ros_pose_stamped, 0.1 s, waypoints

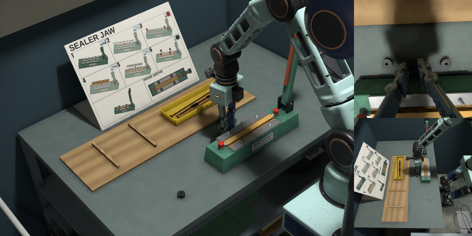R 508 -26 35, 0 0 -100, 23 -97 0, 20. Base. Camera -523 875 1151, 65 -45 -61, -61 -79 -8
pose: {position: {x: 0.5077, y: -0.0258, z: 0.0349}, orientation: {x: 0.993, y: 0.115, z: 0.001, w: 0.002}}
gripper: {position: 0.0204}
base: {forward: 0.0000, left: 0.0000, turn_left: 0.000}

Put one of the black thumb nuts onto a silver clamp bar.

pose: {position: {x: 0.5051, y: -0.0250, z: 0.0941}, orientation: {x: 0.993, y: 0.114, z: 0.004, w: 0.001}}
gripper: {position: 0.0108}
base: {forward: 0.0004, left: 0.0003, turn_left: 0.000}
